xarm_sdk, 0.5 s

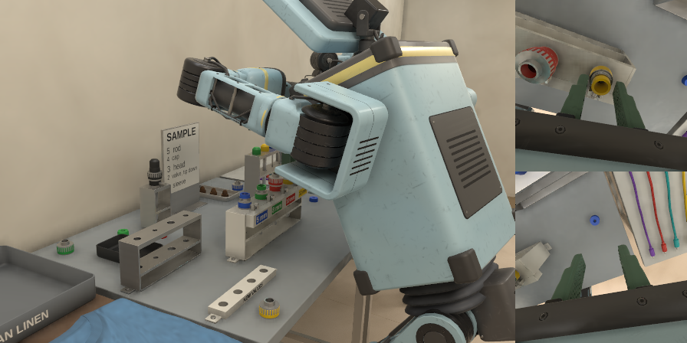R 423 -310 244, 0 0 -100, 0 -100 0, 44. L 362 -65 159, 0 1 -100, 30 -95 0, 34. Base. Camera -419 1001 501, 62 -74 -26, -76 -65 2
right.set_servo_cartesian([423.0, -310.1, 243.8, -179.9, 0.2, 0.0])
right.set_gripper_position(342)
left.set_servo_cartesian([362.0, -64.9, 158.7, -179.7, -0.4, 17.7])
left.set_gripper_position(261)
base.move(0.0, 0.0, 0.0)

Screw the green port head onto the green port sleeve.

right.set_servo_cartesian([422.9, -309.8, 243.7, -180.0, 0.1, 0.0])
left.set_servo_cartesian([384.0, -21.7, 205.0, -179.7, 0.1, 17.2])
left.set_gripper_position(385)
base.move(-0.1, -0.1, 0.0)
